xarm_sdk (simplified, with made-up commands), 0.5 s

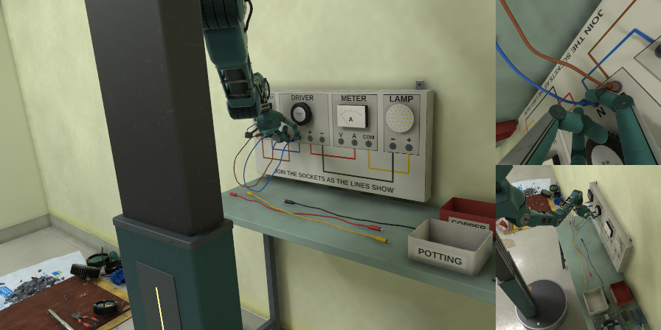R 608 211 1034, 66 -23 -72, 75 12 65, 32, tips 0 30 107, 19 11 152, -19 11 152. Base. Camera -594 -620 1357, 73 63 -26, 63 -77 -9
arm.set_servo_cartesian([608.4, 210.6, 1033.9, 138.0, 14.6, 86.2])
arm.set_gripper_position(183)
arm.move_thumb(0.0, 29.7, 106.6)
arm.move_index(18.5, 10.7, 152.3)
arm.move_middle(-18.6, 10.7, 152.2)
base.move(0.0, 0.0, 0.0)

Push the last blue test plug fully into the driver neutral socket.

arm.set_servo_cartesian([608.5, 210.5, 1033.9, 138.0, 14.6, 86.2])
arm.set_gripper_position(19)
arm.move_thumb(0.0, 29.5, 106.0)
arm.move_index(5.2, 3.0, 151.5)
arm.move_middle(-6.3, 3.0, 151.4)
base.move(-0.1, 0.0, 0.0)
